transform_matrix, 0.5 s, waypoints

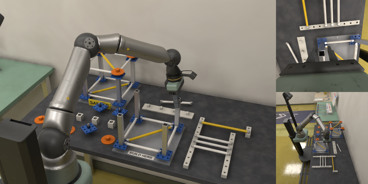R 519 -338 169, 0 -17 -99, -100 0 0, 38. Base. Camera -714 -633 1032, 78 31 -54, 36 -93 -2
matrix: -0.004 -1.000 0.003 0.519 -0.986 0.003 -0.169 -0.338 0.169 -0.004 -0.986 0.169; gripper: 0.038
base: 0.000 0.000 0.000

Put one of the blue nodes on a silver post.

matrix: 0.009 -1.000 0.005 0.520 -0.986 -0.010 -0.169 -0.331 0.169 -0.004 -0.986 0.203
